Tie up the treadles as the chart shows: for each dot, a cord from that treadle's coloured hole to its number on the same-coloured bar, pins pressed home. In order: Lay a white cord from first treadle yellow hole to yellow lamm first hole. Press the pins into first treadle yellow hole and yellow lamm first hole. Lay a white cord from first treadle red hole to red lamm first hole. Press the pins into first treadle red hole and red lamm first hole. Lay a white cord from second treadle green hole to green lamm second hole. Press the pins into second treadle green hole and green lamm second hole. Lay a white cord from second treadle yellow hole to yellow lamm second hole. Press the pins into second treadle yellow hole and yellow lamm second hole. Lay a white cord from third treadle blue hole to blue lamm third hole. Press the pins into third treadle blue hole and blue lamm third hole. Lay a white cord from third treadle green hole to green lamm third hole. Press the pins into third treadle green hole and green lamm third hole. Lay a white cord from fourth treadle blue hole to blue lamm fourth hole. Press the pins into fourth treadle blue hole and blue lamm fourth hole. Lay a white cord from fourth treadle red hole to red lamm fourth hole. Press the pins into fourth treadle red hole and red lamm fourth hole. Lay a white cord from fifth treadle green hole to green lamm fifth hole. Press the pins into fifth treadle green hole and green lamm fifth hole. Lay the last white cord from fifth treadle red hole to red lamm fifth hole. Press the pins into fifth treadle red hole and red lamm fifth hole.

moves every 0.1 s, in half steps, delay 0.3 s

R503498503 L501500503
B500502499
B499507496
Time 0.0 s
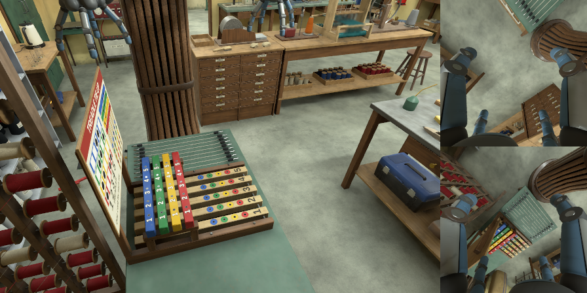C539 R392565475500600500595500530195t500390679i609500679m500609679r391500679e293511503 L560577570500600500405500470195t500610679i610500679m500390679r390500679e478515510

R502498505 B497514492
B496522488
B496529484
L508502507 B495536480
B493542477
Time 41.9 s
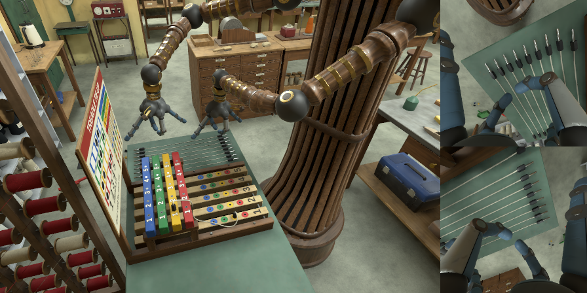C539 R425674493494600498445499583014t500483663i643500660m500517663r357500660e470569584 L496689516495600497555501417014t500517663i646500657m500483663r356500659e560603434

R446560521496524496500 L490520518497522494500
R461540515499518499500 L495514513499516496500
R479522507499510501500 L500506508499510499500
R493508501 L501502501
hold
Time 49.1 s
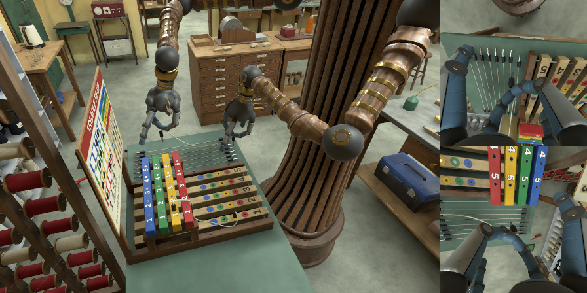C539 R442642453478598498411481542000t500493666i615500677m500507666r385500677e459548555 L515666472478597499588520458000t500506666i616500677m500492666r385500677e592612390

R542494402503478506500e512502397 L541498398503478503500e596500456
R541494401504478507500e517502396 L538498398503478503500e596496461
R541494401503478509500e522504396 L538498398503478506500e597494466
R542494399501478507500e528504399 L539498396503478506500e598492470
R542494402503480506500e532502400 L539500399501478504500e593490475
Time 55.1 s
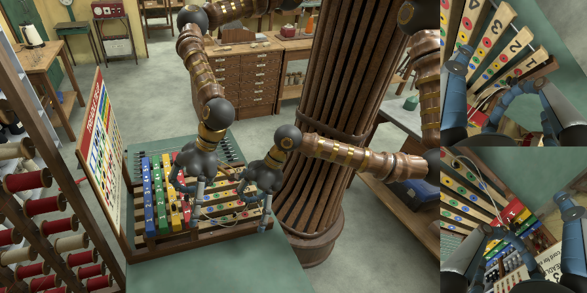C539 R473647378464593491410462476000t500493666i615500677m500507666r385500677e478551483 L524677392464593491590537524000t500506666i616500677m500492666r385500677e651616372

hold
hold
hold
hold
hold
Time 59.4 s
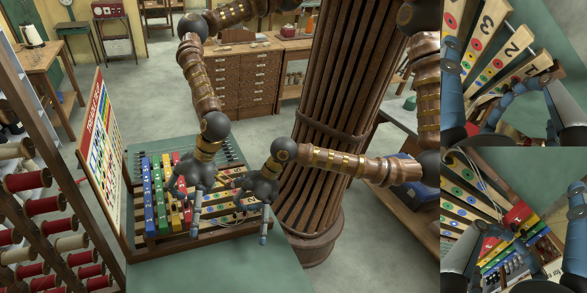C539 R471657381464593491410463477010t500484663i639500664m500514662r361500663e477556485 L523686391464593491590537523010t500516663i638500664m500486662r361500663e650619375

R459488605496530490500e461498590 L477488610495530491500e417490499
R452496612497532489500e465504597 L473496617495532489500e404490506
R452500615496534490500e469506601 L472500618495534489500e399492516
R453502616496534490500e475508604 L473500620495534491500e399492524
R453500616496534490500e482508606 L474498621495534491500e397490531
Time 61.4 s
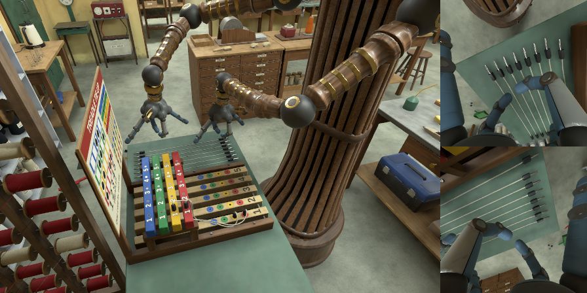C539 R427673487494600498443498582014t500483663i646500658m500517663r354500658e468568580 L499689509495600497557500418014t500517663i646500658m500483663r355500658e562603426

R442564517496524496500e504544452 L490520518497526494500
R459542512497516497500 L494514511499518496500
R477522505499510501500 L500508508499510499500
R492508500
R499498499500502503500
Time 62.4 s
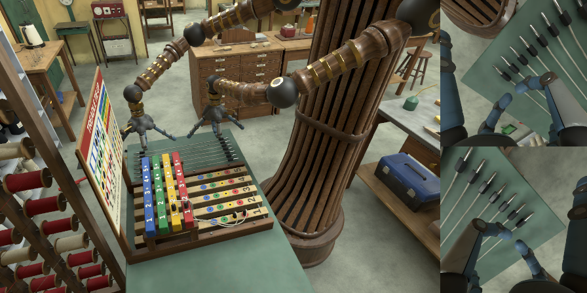C539 R406699497502600493474507596014t500483663i646500658m500517663r354500658e471585570 L494699521502600493526493404014t500517663i646500658m500483663r355500658e555599446

R504496496 L504500496
hold
hold
R503496500
hold
R503500500 L503500500
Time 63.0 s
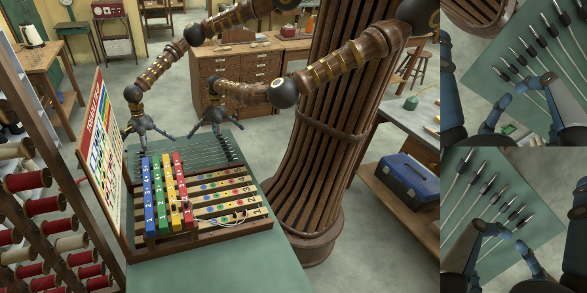C539 R406699496502600493474507596014t500483663i646500658m500517663r354500658e471585569 L494699520502600493526493404014t500517663i646500658m500483663r355500658e555599446

R504510502 L503510500500502500500
R504522502 L504522502
R506532503 L504534502500504500500
R507536502 L503536500
R506530500 L503528500501502501500
R504518502 L504518502
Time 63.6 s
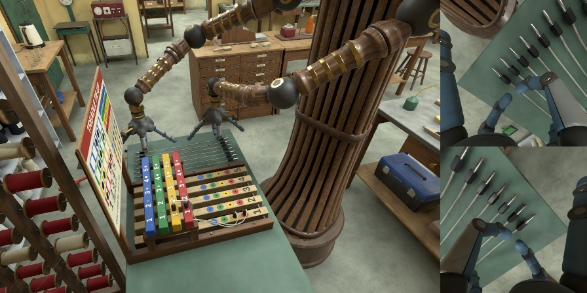C539 R406703496502600493474507596014t500483663i646500658m500517663r354500658e472587568 L495703520502600493525493403014t500517663i646500658m500483663r355500658e556600447

L504508502
R503498500
Lm500500501
hold
Rt500505500m500496500 Lt500496500m500503501
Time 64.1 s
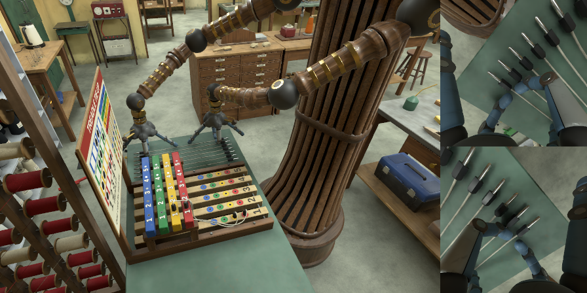C539 R407709497502600493474507596014t500483663i646500658m500517663r354500658e473591566 L495709521502600493523493403014t500517663i646500658m500484662r355500658e557603450

Rm500495500 Lt500495500m500504501
Rt500505500 Lt500495500m500504501
Rt500505500m500495500 Lt500495500m500504500
Rt500505500m500496501 Lt500495500m500504500
Rt500505500m500496501 Lt500495500m500504501
R503496500t500505500m500495501 L501496499t500495500m500504501
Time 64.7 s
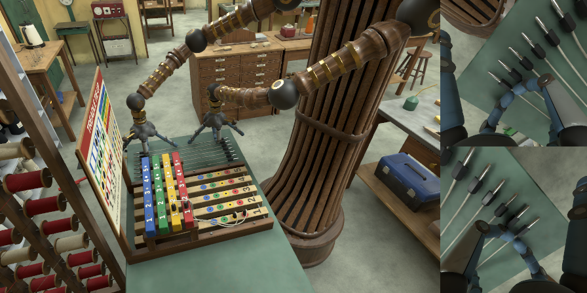C539 R407709497502600493474507596004t500489663i646500658m500512662r354500658e473591566 L495709521502600494523493403004t500512663i646500658m500488662r355500658e558603450

R503492500t500506499m500494501 L501492499t500495500m500505501
R506482500t500506499m500493500e496490501 L504486499m500504500
R508468500500496503500t500506495i499500500m500491493r501500501e493480513 L506472497500498500500t500494495i498500502m500509494r502500502
R516450496501490504500t500512489i496500503m500483486r504500504 L507458496501492501500t500488489i493500506m500517486r506500505
R528434495501484504500t500516485i492500506m500476479r508500507 L512450492501484504500t500484485m500523479r508500506e497488465
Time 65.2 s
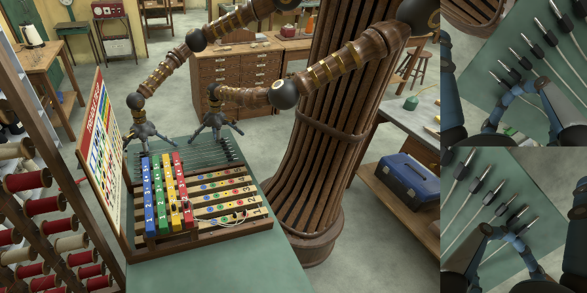C539 R407708497502600493474507596000t500493666i646500658m500509666r354500658e473591566 L495708521502600493523493403000t500507666i646500658m500491665r355500658e557603450

R538424494503480506500t500516485i492500506r509500508 L516446488501478507500i492500506r508500506e500492456
R545416495504474507500i492500506r508500507 L520444484503474509500i492500506m500522481r508500506e504498452
R551414493504470507500i492500506r509500506 L520444484504470507500i492500506r508500505e510500452
R551412493505470509500i492500505r507500505 L520444484504470507500i492500505r508500505e511500456
R550416491504472507500i492500505 L520446484504470507500i492500505r508500505
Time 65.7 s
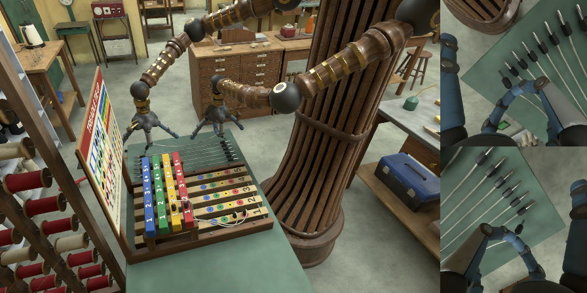C539 R413692496497600495461504592000t500494666i638500664m500508666r362500665e472581576 L497696518498600495537496407000t500507665i638500664m500492664r363500664e557601440

R545424493503474506500i492500505e494452520 L519450485503472509500i492500505r508500504
R537438495503478506500i492500505r498500499 L516460488503478506500i492500505r507500504
R524458496503484503500i491500505 L513474493500486503500i492500504r507500504
R514476498503492500500i491500504 L507486496499492501500
R507490499i493500503 Li496500502r505500503
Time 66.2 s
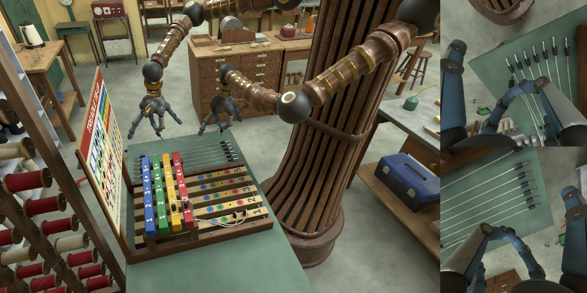C539 R425669494489599497438496578000t500494666i626500671m499508666r373500672e471566587 L501681514490599497561504421000t500507665i626500672m500492665r375500672e561602427

R504496499 Li496500502r505500503
hold
hold
hold
Lr501500500
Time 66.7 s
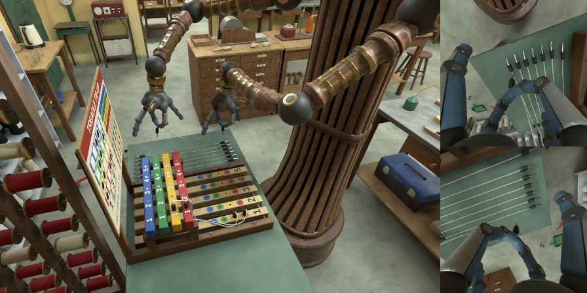C539 R428665494489599497434494575000t500494666i616500676m499508666r371500671e470562589 L502679513490599497565504424000t500507665i617500677m500492665r383500676e562602425

L503498500
R504496499 L504498499
R506492494499498501500 L506496494
R507484487500494503500 L507492487501496501500
R510474476503492503500 L509486475503492503500
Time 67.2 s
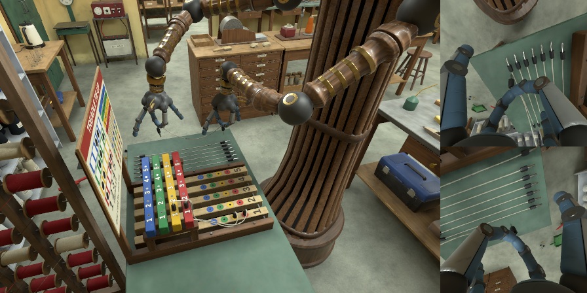C539 R428665494489599497434495575000t500494666i616500677m499508666r371500671e470562589 L502678513490599497565504424000t500507665i616500677m500492665r385500677e562602425

R517460459503488503500e482476470 L514480459503488503500
R521448444504484504500e478470460 L518472444504482504500
R526440434506480506500e476466448 L521468435503480506500
R527438427504478507500e476464443 L522468427503478506500
R527442421503478506500e476466434 L523472420503478506500
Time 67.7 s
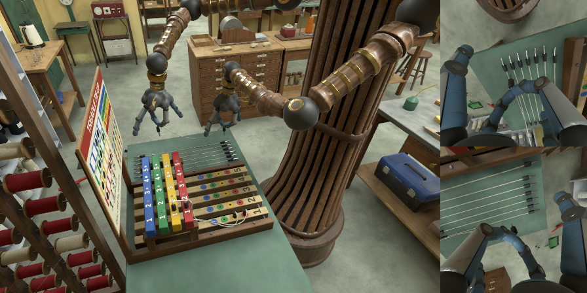C539 R430658487487599497428492569000t500494666i616500677m499508666r371500671e468559585 L504675506488599498570507429000t500507665i616500677m500492665r385500677e565604419

R528454416504478504500 L523478414503478506500e551510432
R525464410506478506500 L522484410504476504500e558508434
R524476406504478507500 L521488403504476504500e565510435
R525486402504478507500 L521494400503476506500e572512437
R525490402504476507500 L522496399503476506500e576510441
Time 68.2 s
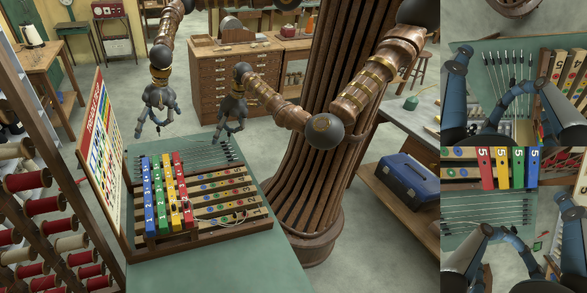C539 R436644465481598498416485552000t500494666i616500677m499508666r371500671e462549569 L510668484482598499583515446000t500507665i616500677m500492665r385500677e578607400

R524490400504476507500 L521498397503478506500e579508444
R524492400503478509500 L521498397503478506500e581506448
R524494400503478509500 L521498397503476506500e580504454
R524494400503476506500 L521498397503476506500e582504461
R525492402503476506500 L519498399504476507500e581504467
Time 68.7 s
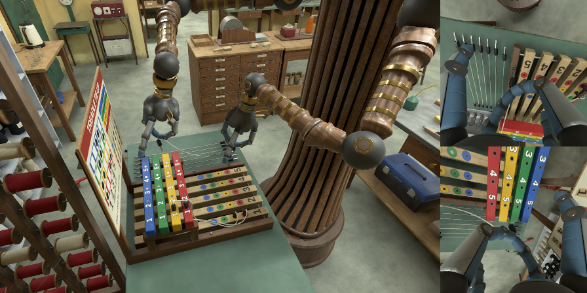C539 R442641437476597498408478531000t500494666i616500677m499508666r371500671e459546543 L515666456476597498592522467000t500507665i616500677m500492665r385500677e600610383

R524492403503478509500 L519498399506476506500e579502469
R522494404503478509500 L517500401504476504500e571500476
R522498410503476509500 L507504405503478506500e560500485
R519502421503476509500 L494510415503478506500e544504494
R514510437503478506500 L476518429503476506500e520510503
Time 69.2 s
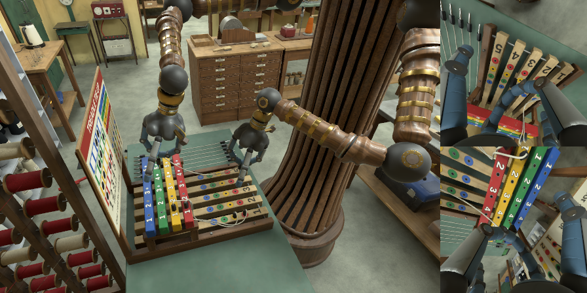C539 R448640409470595496405471510000t500494666i616500677m499508666r371500671e463546516 L519666427471596497595529490000t500507665i616500677m501492665r385500677e623612372

R508514454503478506500 L458524441501476507500e498512510
R504520469501478507500 L443530452501478507500e478512515
R502520479501480507500 L440532466503480506500e467512518
R502516487501484504500 L447528479503484506500e467510518
R502510493501488504500 L459518486500488506500
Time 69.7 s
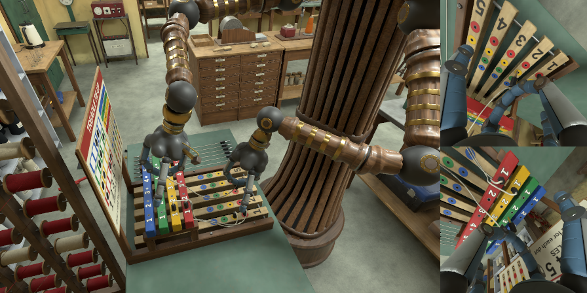C539 R451642390466594493407465487000t500494666i616500677m499508666r371500671e470547497 L513671405467594493593534512000t500507665i616500677m501492665r385500677e633613371

R501506499 L475510494498494504500
R503502500499498501500 L489504500500498503500
hold
L500498503
hold
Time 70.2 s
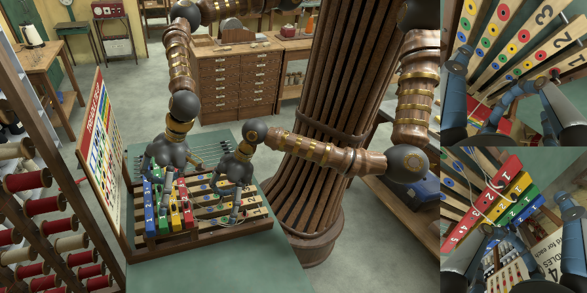C539 R451646387464593490410462476000t500494666i616500677m499508666r371500671e471549493 L501677400465593491590536523000t500507665i616500677m501492665r385500677e626616375

hold
hold
hold
R501500504 L501498504
R500500506
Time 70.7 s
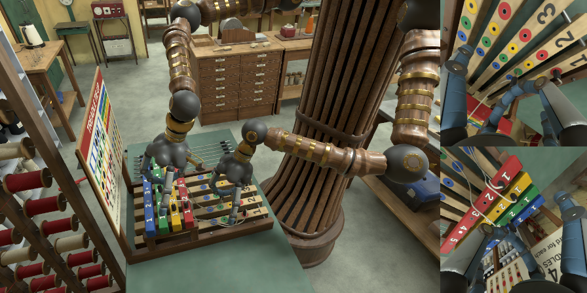C539 R451646387464593490410462476000t500494666i616500677m499508666r371500671e471549494 L501677400464593491590537523000t500507665i616500677m501492665r385500677e626616375

hold
hold
hold
hold
hold
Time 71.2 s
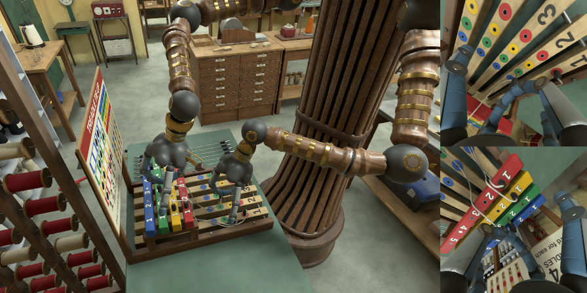C539 R451647387464593490410462476000t500494666i616500677m499508666r371500671e471549494 L501677400464593491590537523000t500507665i616500677m501492665r385500677e626616375

R503498503
hold
hold
hold
hold
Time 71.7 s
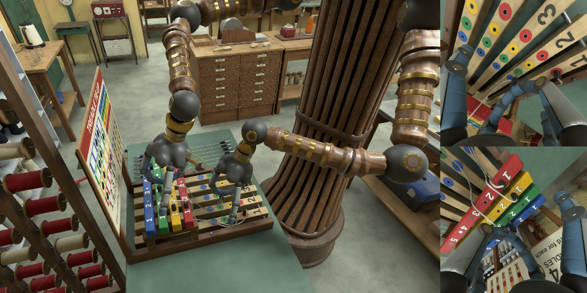C539 R451647387464593490410462476000t500494666i616500677m499508666r371500671e471549494 L501677400464593491590537523000t500507665i616500677m501492665r385500677e626616375

hold
hold
hold
hold
hold
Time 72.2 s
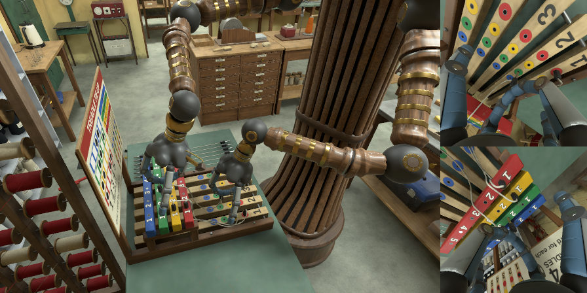C539 R451647387464593490410462476000t500494666i616500677m499508666r371500671e471549494 L501677400464593491590537523000t500507665i616500677m501492665r385500677e626616375

hold
hold
hold
hold
hold
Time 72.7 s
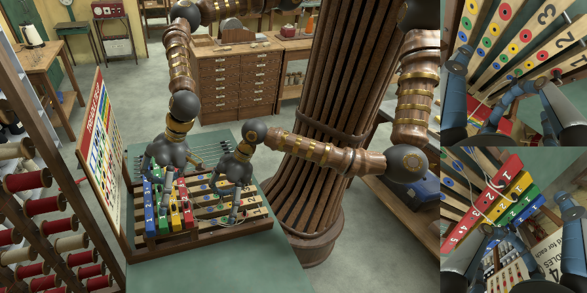C539 R451647387464593490410462476000t500494666i616500677m499508666r371500671e471549494 L501677400464593491590537523000t500507665i616500677m501492665r385500677e626616375

hold
hold
hold
hold
hold
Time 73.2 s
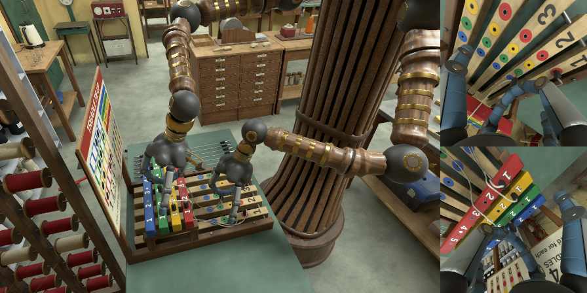C539 R451647387464593490410462476000t500494666i616500677m499508666r371500671e471549494 L501677400464593491590537523000t500507665i616500677m501492665r385500677e626616375

hold
hold
hold
hold
hold
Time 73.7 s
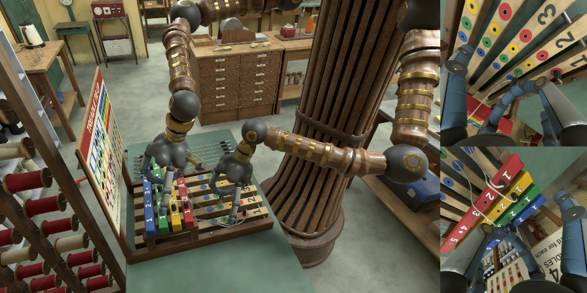C539 R451647387464593490410462476000t500494666i616500677m499508666r371500671e471549494 L501677400464593491590537523000t500507665i616500677m501492665r385500677e626616375

hold
hold
hold
hold
hold
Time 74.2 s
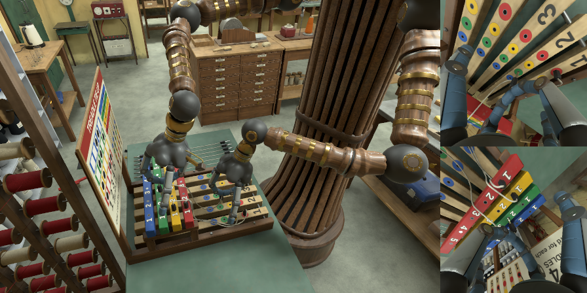C539 R451647387464593490410462476000t500494666i616500677m499508666r371500671e471549494 L501677400464593491590537523000t500507665i616500677m501492665r385500677e626616375

hold
hold
hold
hold
hold
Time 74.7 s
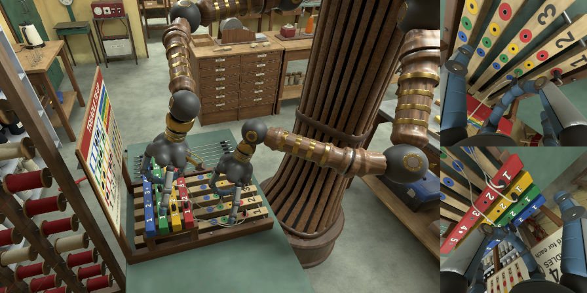C539 R451647387464593490410462476000t500494666i616500677m499508666r371500671e471549494 L501677400464593491590537523000t500507665i616500677m501492665r385500677e626616375

hold
hold
hold
hold
hold
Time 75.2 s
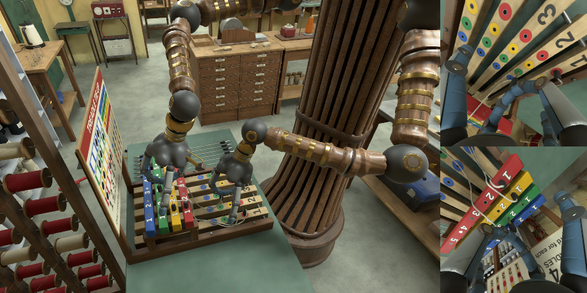C539 R451647387464593490410462476000t500494666i616500677m499508666r371500671e471549494 L501677400464593491590537523000t500507665i616500677m501492665r385500677e626616375

hold
hold
hold
hold
R499500501 L501500501
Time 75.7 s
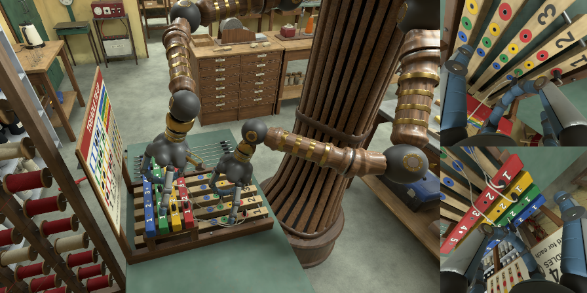C539 R451647387464593490410462476000t500494666i616500677m499508666r371500671e471549494 L501677400464593491590537523000t500507665i616500677m501492665r385500677e626616375

R496504501 L499502501
R494508503 L497504500
R491510503 L497506497
R490510504 L497508497
R493508504 L496510496
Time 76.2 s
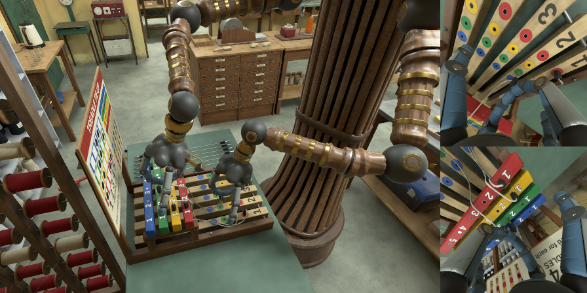C539 R450647387464593490410462476000t500494666i616500677m499508666r371500671e471550494 L500678400464593491590537523000t500507665i616500677m501492665r385500677e625616376

R493508504 L494510494
R494508506 L496508496
R503510503 L503508500
R511510500 L508508503
R511504500
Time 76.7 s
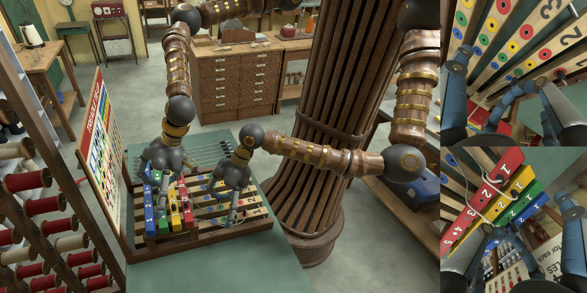C539 R447651388464593490410462476000t500494666i616500677m499508666r371500671e471552494 L499681399464593491590537523000t500507665i616500677m501492665r385500677e625616376

R506502503
L503498500
hold
hold
Rt500516486
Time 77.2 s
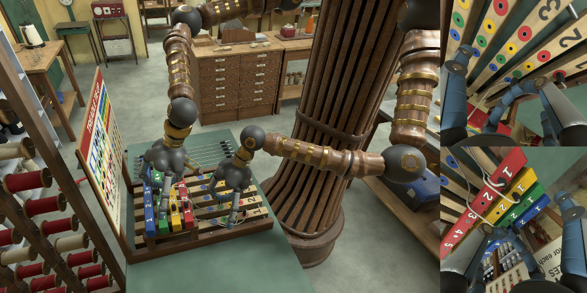C539 R449652388463592490411462476000t500494665i616500677m499508666r371500671e472553494 L500682399464593491590537523000t500507665i616500677m501492665r385500677e625617377

hold
R503492503
R503482503
R506472500t500515487m501478482e502486493
R510468499t500511490i498500501m501483487r501500501e502482493
R511476497t500511491i499500501m501484488
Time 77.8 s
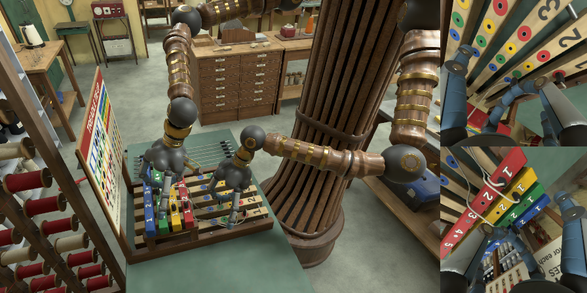C539 R449652388463593490411462476000t500494665i616500677m499508666r371500671e471553494 L500682399464593491590537523000t500507665i616500677m501492665r385500677e626617377

R511490497r501500500
hold
R504500502t500512490m501483487
hold
Rm501482486r494500496
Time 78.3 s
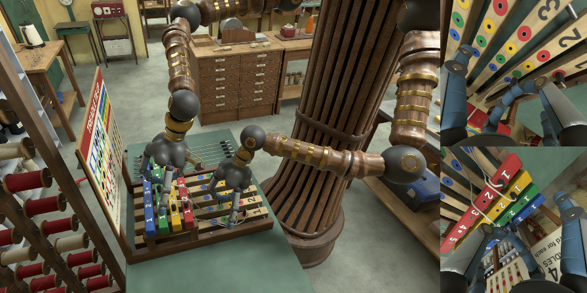C539 R451646387463593490411462476000t500493666i615500677m499508666r373500673e471549494 L500682399464593491590537523000t500507665i616500677m501492665r385500677e626618376

Rt500512489
hold
Rt500513489m501481485
hold
hold
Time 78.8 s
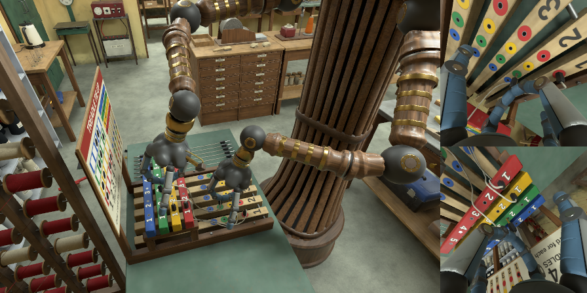C539 R451646387464593490410462476000t500493666i615500678m499508666r377500675e471549494 L500682399464593491590537523000t500507665i616500677m501492665r385500677e626618377

Rm501481484
Rt500513488m501480484
Rt500514488
Rm501480483
Rm501479483
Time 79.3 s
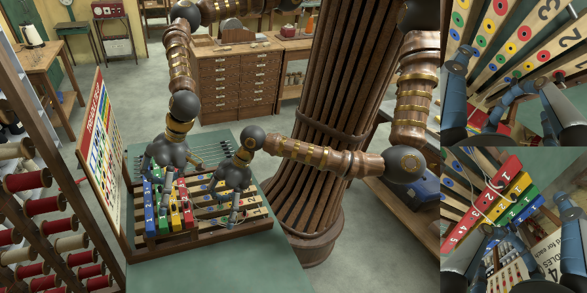C539 R451646387464593490410462476000t500493666i615500678m499508666r376500674e471549494 L500682399464593491590537523000t500507665i616500677m501492665r385500677e626618377

Rt500514487m501479482
hold
Rt500515487m501478482
Rm501478481
Rt500515486
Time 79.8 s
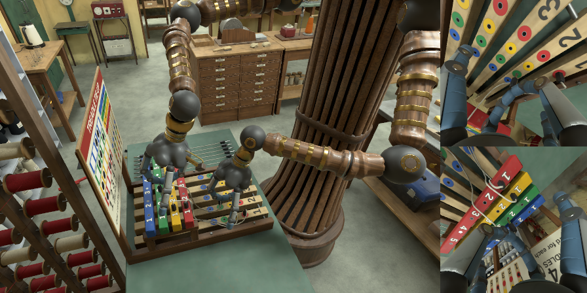C539 R451646387464593490410462476000t500493666i615500678m499508666r376500674e471549494 L500682399464593491590537523000t500507665i616500677m501492665r385500677e626618377

Rm501477480
Rt500516486
hold
Rt500516485m501476479
hold
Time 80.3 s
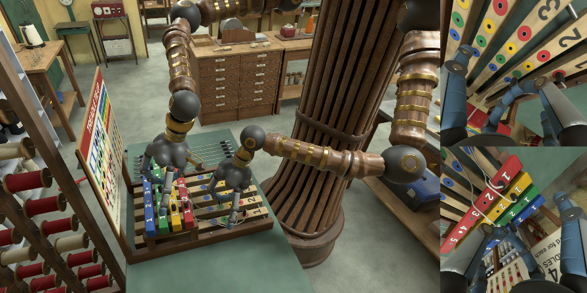C539 R451646387464593490410462476000t500493666i615500678m499508666r376500674e471549494 L500682399464593491590537523000t500507665i616500677m501492665r385500677e626618377

hold
hold
hold
hold
hold
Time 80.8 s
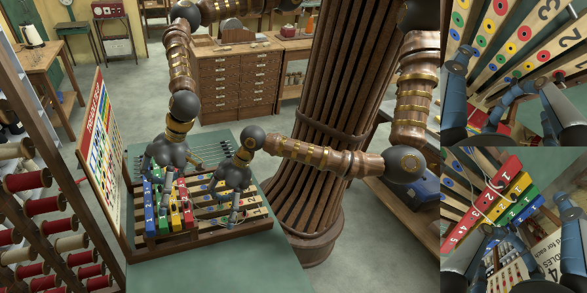C539 R451646387464593490410462476000t500494666i615500678m499507666r376500674e471549494 L500682399464593491590537523000t500507665i616500677m501492665r385500677e626618377

hold
hold
hold
hold
hold
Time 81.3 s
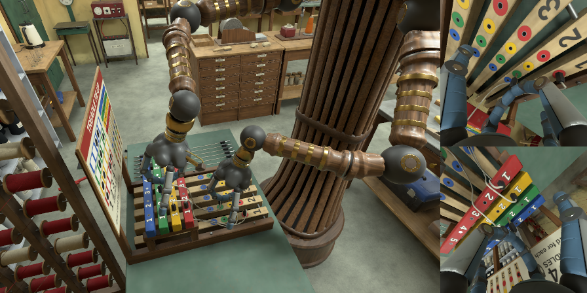C539 R451646387464593490410462476000t500494666i615500678m499507666r376500674e471549494 L500682399464593491590537523000t500507665i616500677m501492665r385500677e626618377

hold
hold
hold
hold
hold
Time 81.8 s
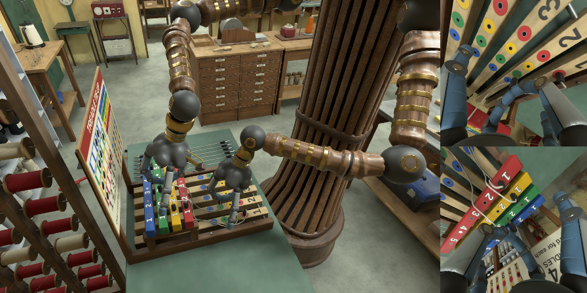C539 R451646387464593490410462476000t500494666i615500678m499507666r376500674e471549494 L500682399464593491590537523000t500507665i616500677m501492665r385500677e626618377

hold
R497502503
R494504503
R493508504
R491510505
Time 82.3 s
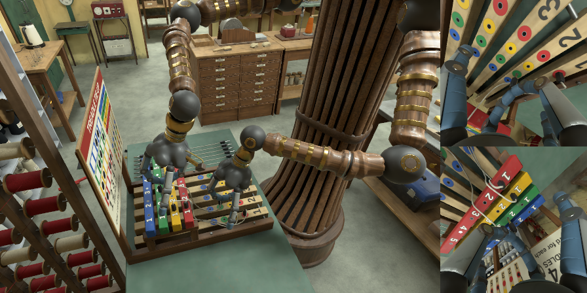C539 R451646387464593490410462476000t500494666i615500678m499507666r376500674e471549494 L500682399464593491590537523000t500507665i616500677m501492665r385500677e626618377

R490510507
R491508505
R493508504
R494508503
R504510504
